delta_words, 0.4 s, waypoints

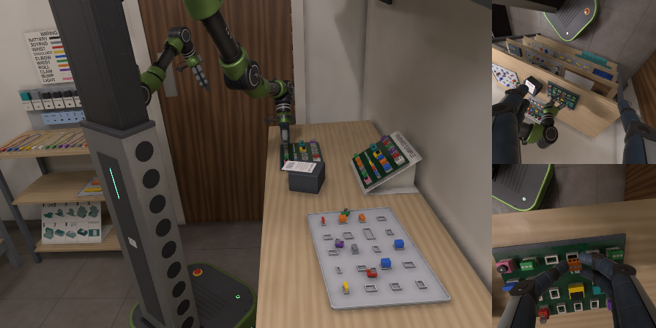R 114 619 1425, 1 100 6, 9 -6 99, 13, tips 0 -15 145, 12 15 146, -12 15 146. L -221 361 1571, 36 88 -31, -6 36 93, 126, tips 0 75 145, 12 -74 147, -12 -74 147. Base. Camera 679, -4 44 90, 99 10 0

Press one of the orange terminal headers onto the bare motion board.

R down 4 tipaway 0 close 12t500510496i500493499m500491497 L right 0 tipaway 0 B500500500
